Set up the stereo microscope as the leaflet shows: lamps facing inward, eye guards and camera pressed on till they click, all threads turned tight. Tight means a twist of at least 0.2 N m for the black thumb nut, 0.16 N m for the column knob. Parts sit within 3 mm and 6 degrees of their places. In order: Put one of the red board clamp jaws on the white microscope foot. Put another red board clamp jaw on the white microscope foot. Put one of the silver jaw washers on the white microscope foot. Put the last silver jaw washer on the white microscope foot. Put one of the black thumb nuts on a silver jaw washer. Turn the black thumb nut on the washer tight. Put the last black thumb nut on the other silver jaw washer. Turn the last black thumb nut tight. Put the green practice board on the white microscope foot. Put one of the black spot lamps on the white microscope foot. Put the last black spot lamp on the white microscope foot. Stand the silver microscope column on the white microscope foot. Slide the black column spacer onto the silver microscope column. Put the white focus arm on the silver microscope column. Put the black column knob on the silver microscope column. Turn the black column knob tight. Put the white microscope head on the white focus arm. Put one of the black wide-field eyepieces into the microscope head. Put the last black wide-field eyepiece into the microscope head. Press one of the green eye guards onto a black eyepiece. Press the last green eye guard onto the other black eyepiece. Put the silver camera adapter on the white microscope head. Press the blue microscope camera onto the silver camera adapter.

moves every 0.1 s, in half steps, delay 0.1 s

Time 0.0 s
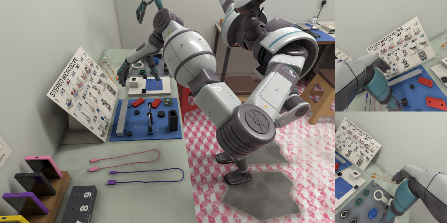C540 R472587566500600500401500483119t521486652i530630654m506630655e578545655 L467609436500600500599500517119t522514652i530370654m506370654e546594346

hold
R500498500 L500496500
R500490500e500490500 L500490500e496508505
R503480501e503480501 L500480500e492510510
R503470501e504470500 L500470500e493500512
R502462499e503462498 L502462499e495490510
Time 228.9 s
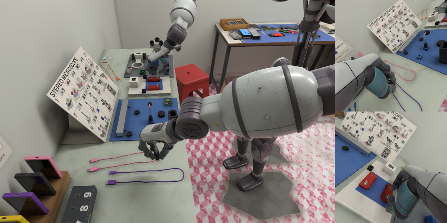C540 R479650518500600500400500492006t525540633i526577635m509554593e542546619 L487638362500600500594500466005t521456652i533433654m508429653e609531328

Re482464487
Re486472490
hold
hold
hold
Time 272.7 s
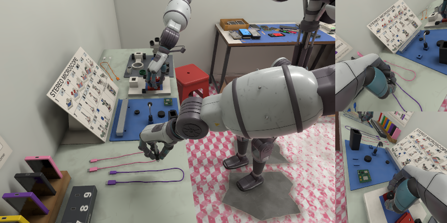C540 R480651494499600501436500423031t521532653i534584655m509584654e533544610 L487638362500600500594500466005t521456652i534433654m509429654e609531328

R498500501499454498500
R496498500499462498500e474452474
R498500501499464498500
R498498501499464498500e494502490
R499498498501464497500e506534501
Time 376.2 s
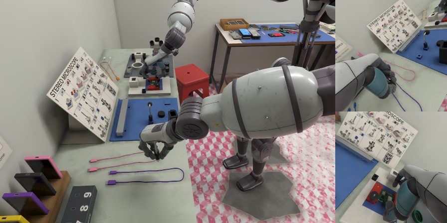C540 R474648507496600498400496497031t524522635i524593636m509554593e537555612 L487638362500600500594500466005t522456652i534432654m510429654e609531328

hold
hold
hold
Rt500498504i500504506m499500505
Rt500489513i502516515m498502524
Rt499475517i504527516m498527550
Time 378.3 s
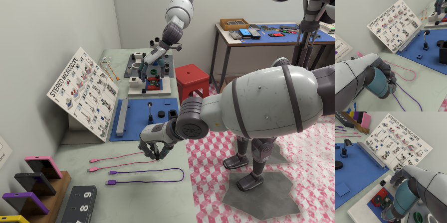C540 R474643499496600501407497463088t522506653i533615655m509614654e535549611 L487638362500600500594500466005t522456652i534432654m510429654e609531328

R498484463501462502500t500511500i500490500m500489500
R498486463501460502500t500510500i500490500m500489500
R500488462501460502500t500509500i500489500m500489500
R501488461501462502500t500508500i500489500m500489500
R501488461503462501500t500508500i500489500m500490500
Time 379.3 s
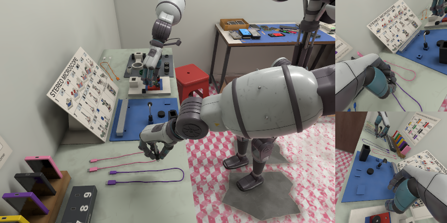C540 R474636478491600502459498409034t521531653i533585655m509585655e524537598 L487638362500600500594500466005t522456652i534432654m510429654e609531328

R500488462499460503500t500502500i500499500m500499500
R500490462501462502500t500502500i500498500m500498500
R500490462501462502500t500499500i500500501m500500501
R500490462499460503500t500499500
R502494463499460503500i500501500
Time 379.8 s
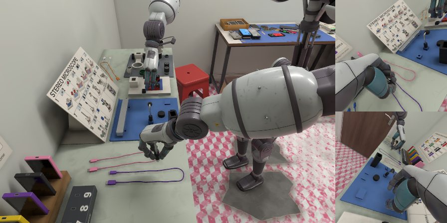C540 R474634467488599499494498400029t521534653i533583655m509583655e518535589 L487638362500600500594500466005t522456652i534432654m508429653e609531328

R502492463499460503500
R501492461499460503500
R500492462499460503500e485522458
R500494462500462504500
R500494462500462504500
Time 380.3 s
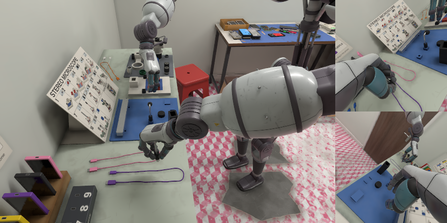C540 R474632457487599494530498405030t521533653i533583655m509584655e515542579 L487638362500600500594500466005t522456652i534432654m508429653e609531328

R501496464499460503500
R500494462499460503500
R500494462499462503500e487512442
R500494462499462503500e487508439
R499494461498462504500e488510437
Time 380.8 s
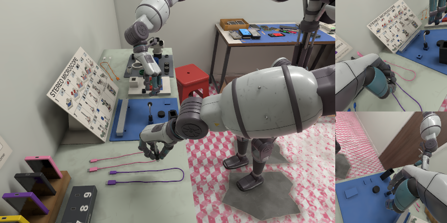C540 R474630448487598488560498420030t521533653i533584655m509584655e512547568 L487638362500600500594500466005t522456652i534432654m508429653e609531328

R500498462498460501500e489512434
R500498462498460501500e489510431
R500496462499462503500e491508430
R499498461498462504500e494506428
R500502462497462502500e495506425
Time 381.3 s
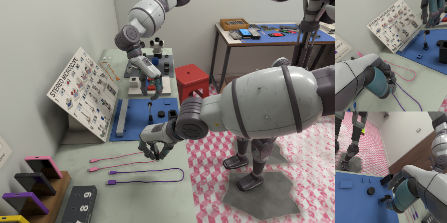C540 R474629438490598482584498446030t521533653i533584655m509584655e509549550 L487638362500600500594500466005t522456652i534432654m508429653e609531328

R500504467498466501500
R499504472501472502500
R497506481501478502500
R500506488498484501500
R501508494498490501500
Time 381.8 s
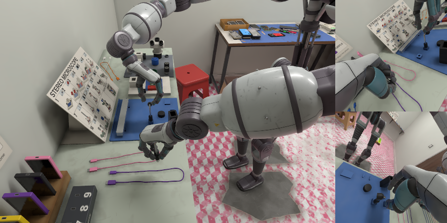C540 R474630429495597477596498473030t521533653i533584655m509584655e509551534 L487638361500600500594500466005t522456652i534432654m508429653e609531328

hold
R499500498
hold
hold
hold
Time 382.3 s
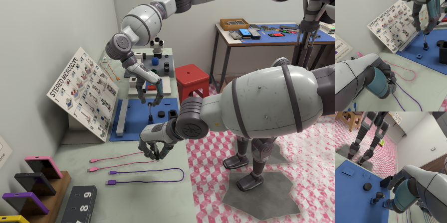C540 R474631428496597476597499477030t521533653i533584655m509584655e509552531 L487638362500600500594500466005t522456652i534432654m508429653e609531328

R500522500
R501548502
R503568501e507530486
R500568500e508528483
R499560498e508528483
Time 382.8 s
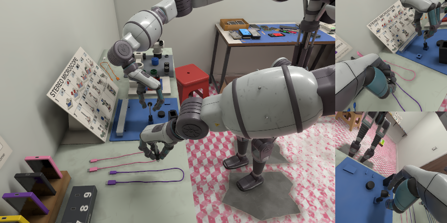C540 R474641429496597477597498477030t521533653i533584655m509584655e511558528 L487638362500600500594500466005t522456652i534432654m508429653e609531328

R501556502e509528485
R502548499
R500536500
R501522502
hold
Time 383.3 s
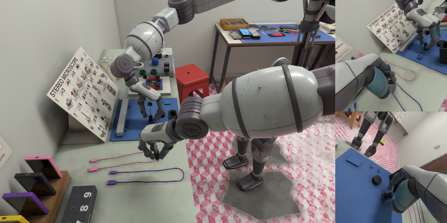C540 R474654429496597477597499477030t521533653i533584655m509584655e513564525 L487638362500600500594500466005t522456652i534432654m508429653e609531328

R499498498
hold
Rt500502500i500498500m500497500
Rt500505500i500494500m500494500
Rm500494499
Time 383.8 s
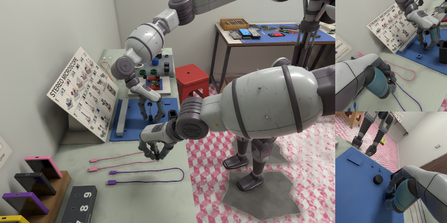C540 R474654428496597477597499477029t521533653i533583655m509583655e513564525 L487638362500600500594500466005t522456652i534432654m508429653e609531328

Rt500504500i500494500m500494499
Rt500504500i500494500m500494500
Rt500504500i500494500
Rt500504500i500494500m500495500
Rt500499500i500494500m500494500
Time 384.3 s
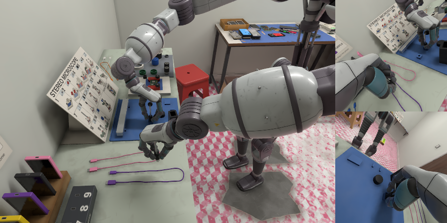C540 R474654428496597477597499477012t522540653i533573655m509573655e513564525 L487638362500600500594500466005t522456652i534432654m508429653e609531328

Rt500499500i500499500
Rt500507498i499496498m500498498
Rt502519495i499493497m500496497
Rt502523493i498490496m499494496
Rt502520493m499492496
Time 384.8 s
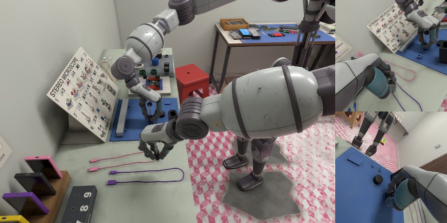C540 R474654429496597477597499477008t522542653i534570655m509570654e513564525 L487638362500600500594500466005t522456652i534432654m508429653e609531328

Rt502519494i498489496
R500498500t502519494m500491496
R500488500i498488496 Lt502477491i496513495m500514493
R502478499
R500472500t502520493
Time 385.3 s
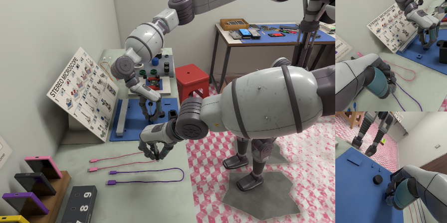C540 R474652428496597477597499477006t522543653i535570655m509570654e512563525 L487638361500600500594500466005t522456652i534432654m510429654e609531328

R499474503t502519494i497489496m499492496 Lm499513493
R498478508500510500500
R498482515502520499500e492484543
R496484527501528497500t502520493m499491496
R495484537501534497500t503521492i497488495
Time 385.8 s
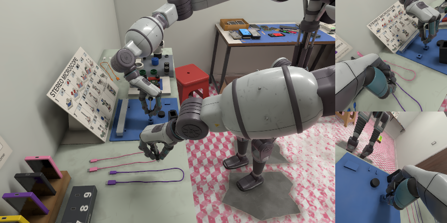C540 R474647431494597478595499468006t522543653i535570655m509570654e511560531 L487638361500600500594500466005t522456652i534432654m510429654e609531328

R494486542501540497500t503524491i496486495m499489495
R495488541501540497500t503526490i496485494m499488494
R495492541501538497500e505486578
R495492541501538497500e505484575
R494492542501538497500e509484573
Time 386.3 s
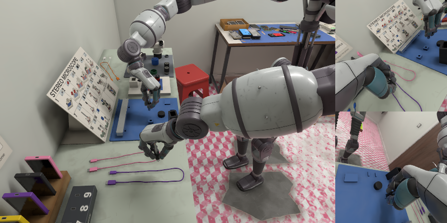C540 R472644441488598483578498437005t522544653i534571655m509569654e511557551 L487638362500600500594500466005t522456652i534432654m510429654e609531328

R494494542498538497500e512486571
R494494542498538497500
R496494543501538497500
R495494541501538497500
R495494541499540498500
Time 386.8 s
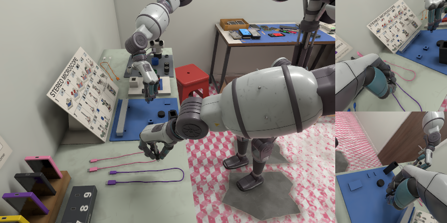C540 R471642453486598488551497414005t522544653i534571655m509569654e514553569 L487638362500600500594500466005t522456652i534432654m510429654e609531328

R495496541499538498500e514474555
R494494542499538498500e512468549
R494494542498538497500e513468546
R494496542498538497500
R494498542499538498500
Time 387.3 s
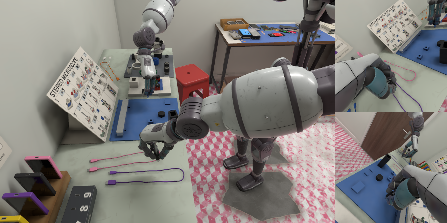C540 R469641464485599493517495402005t522544653i534571655m509569654e517545583 L487638362500600500594500466005t522456652i534432654m510429654e609531328

R494496542499538498500
R495496541499538498500
R495498541499538498500e507458526
R494496542499540498500i497483493m499489495
R495498541498540497500
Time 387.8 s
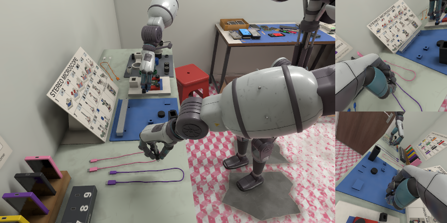C540 R467640475484599497481494402005t522544653i534571655m509569654e520535592 L487638362500600500594500466005t522456652i534432654m510429654e609531328

R493496540498540497500
R494498542499538498500
R494498542499538498500
R492498543497540499500
R493498540497540499500
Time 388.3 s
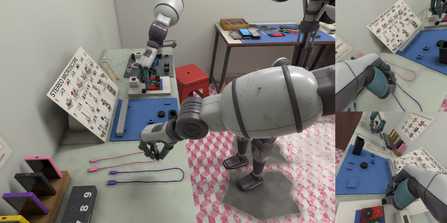C540 R466640486487599501448494415004t522545652i536570655m508568654e527539603 L487638362500600500594500466005t522456652i534432654m510429654e609531328

R494500542498540501500
R494498542498538501500e522516524
R494500542497538499500e518510521
R494500542497538499500
R495504541499538498500
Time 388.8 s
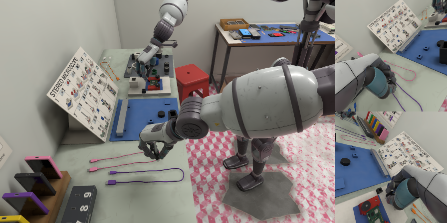C540 R464639498488599502421492439004t522545652i536570655m508568654e533545610 L487638362500600500594500466005t522456652i534432654m510429654e609531328

R494500539500540500500
R494498542498540501500t504525491i494483493m500491496
R495502544498538501500
R494504542498538501500
R494504539498538501500e503504501
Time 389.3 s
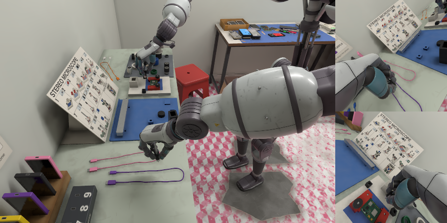C540 R462640509490599504405491471004t522545653i533571655m508567654e538548614 L487638362500600500594500466005t522456652i534432654m510429654e609531328

R495504541500538500500e502502499
R494504542500538500500e501504497
R495508541500538500500e500508496
R495510534498534501500e497510495
R494510528498530501500
